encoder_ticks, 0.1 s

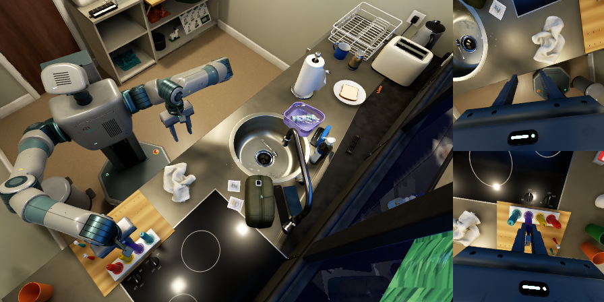R joints 119 7 -104 50 -62 101 -153, 716 -65 1094, 0 0 -100, 26 -97 0, 14. L joints 133 59 -88 121 126 -108 73, 407 311 1118, 9 1 -100, 8 -100 0, 60. Torso joints 556. Base. Camera 996 142 2065, -39 27 -88, 51 86 4
3404,2131,867,2614,1344,3201,307,14,3566,2717,1044,3426,3478,814,2881,60,556,0,0,2048

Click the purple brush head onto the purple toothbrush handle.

3400,2136,866,2629,1343,3193,314,0,3565,2717,1043,3426,3477,814,2881,60,556,0,0,2048
